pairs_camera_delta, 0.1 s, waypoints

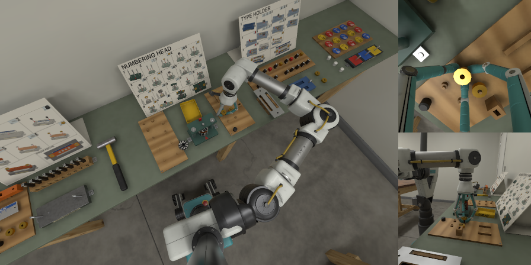R 136 -109 949, 0 36 93, 66 -70 27, 15, tips 0 -17 198, 9 6 197, -11 7 197. Camera 869, 0 -36 -93

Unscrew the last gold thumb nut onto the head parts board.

position x=+2 y=-1 z=+1 grip=+3 thumb thumb_x=+0 thumb_y=-1 thumb_z=+0 index index_x=+2 index_y=+1 index_z=+0 middle middle_x=-2 middle_y=+1 middle_z=+0
